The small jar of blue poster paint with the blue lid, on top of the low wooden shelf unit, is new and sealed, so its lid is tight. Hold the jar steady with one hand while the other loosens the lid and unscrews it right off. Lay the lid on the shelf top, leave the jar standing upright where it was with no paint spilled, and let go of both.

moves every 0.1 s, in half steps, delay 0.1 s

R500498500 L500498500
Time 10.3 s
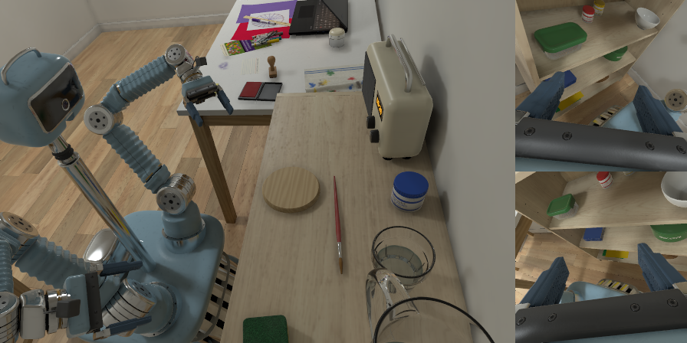C546 R422649324573554541524536410094e333644360 L448648456545549425419488443094e351649478

R500494500 L500494500
R500484500e500484500 L500482500e500484500
R500468498e500468500 L500468498e500468500
R500454498e500456500 L500452498e500456500
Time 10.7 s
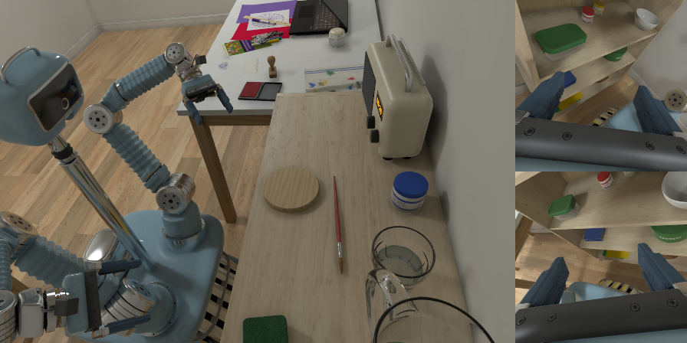C546 R422647325573554541524536410094e333643360 L448645456545548425419488443094e351649478

R500444498e504454497 L500444500e504452499
R502444500e504454497 L500442500e504452499
R502450500e502456500 L502450500e502454500
R500456500e500458500 L502456498e500458500
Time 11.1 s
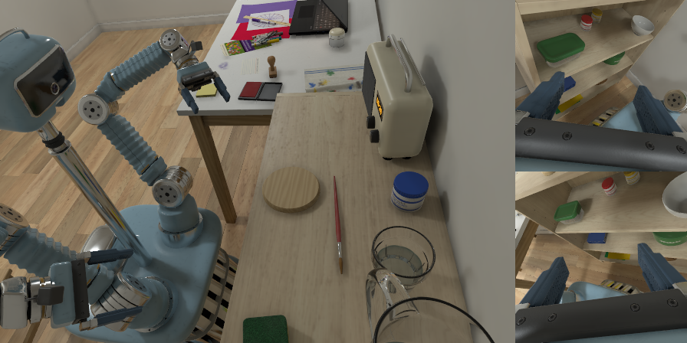C546 R422637324573554541524536410094e333634359 L448635456545549425419488443094e352639477

R500456500e498458500 L500458500e500458500
R500456500e500458500 L500456500e498458500
R500456500e500456500 L500456500e500456500
R500456500e500456500 L500456498e500456500
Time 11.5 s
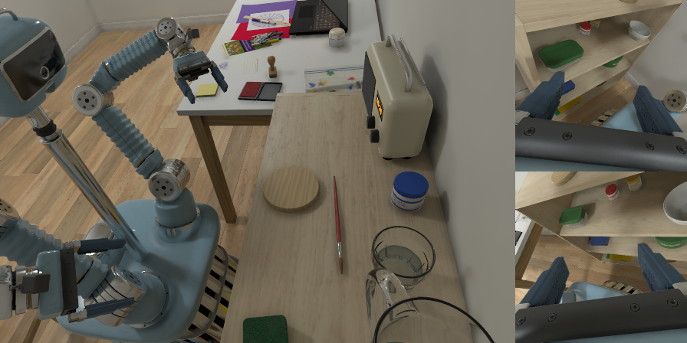C546 R422628325573554541524536410094e333625359 L448626456545548425419488443094e352631477

R500458498e498456500 L500458498e498458500
R500464498e498458502 L500464500e496458501
R500478500e496468503 L500476500e496470501
R500490500
